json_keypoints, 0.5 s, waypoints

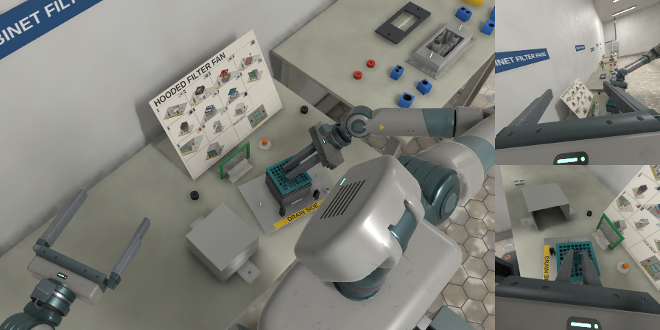R 421 -334 113, 38 60 -71, 84 -54 0, 20. L 478 153 478, 37 -93 -7, -93 -36 -9, 128. Camera 16 247 1273, 37 -37 -85, -72 -70 -1
{"right": {"points": [375.6, -406.0, 197.9, 403.9, -323.7, 112.9, 437.7, -345.2, 112.8]}, "left": {"points": [434.3, 264.1, 486.3, 409.8, 126.1, 470.8, 547.1, 179.6, 484.7]}}

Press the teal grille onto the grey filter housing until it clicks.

{"right": {"points": [374.8, -407.1, 185.5, 407.9, -327.6, 100.6, 433.3, -343.7, 100.7]}, "left": {"points": [434.1, 263.9, 486.3, 409.8, 125.9, 470.9, 547.0, 179.6, 484.8]}}
